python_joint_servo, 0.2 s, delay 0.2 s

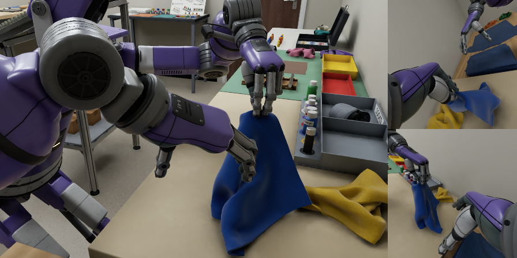R joints 125 69 -62 106 105 -72 20, 513 -213 214, -7 34 -94, 90 42 9, 96, tips 15 -10 124, 21 104 125, 4 104 125, -13 105 122. L joints 118 34 -52 101 82 -74 9, 556 10 215, 15 -20 -97, -55 80 -25, 0, tips 13 -38 125, 24 -51 126, 6 -51 126, -10 -43 55. Torso joints 303. Base. Camera 629 -566 455, -30 84 -45, 94 34 0
right.servo_j([2.188, 1.203, -1.087, 1.846, 1.832, -1.252, 0.358])
right.gripper.move(0.096)
right.move_thumb(0.015, -0.010, 0.124)
right.move_index(0.021, 0.104, 0.125)
right.move_middle(0.004, 0.104, 0.125)
right.move_ring(-0.013, 0.105, 0.122)
left.servo_j([2.052, 0.585, -0.910, 1.770, 1.426, -1.291, 0.156])
left.gripper.move(0.000)
left.move_thumb(0.013, -0.038, 0.125)
left.move_index(0.024, -0.051, 0.126)
left.move_middle(0.006, -0.051, 0.126)
left.move_ring(-0.010, -0.043, 0.055)
torso.move(0.303)
base.move(0.000, 0.000, 0.000)

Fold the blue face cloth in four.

right.servo_j([2.188, 1.203, -1.087, 1.846, 1.831, -1.252, 0.358])
right.move_thumb(0.015, -0.010, 0.123)
right.move_middle(0.004, 0.105, 0.125)
left.servo_j([2.116, 0.683, -0.855, 1.893, 1.388, -1.326, 0.355])
left.move_thumb(0.019, -0.069, 0.110)
left.move_index(0.019, -0.036, 0.119)
left.move_middle(0.005, -0.035, 0.117)
left.move_ring(-0.010, -0.042, 0.056)
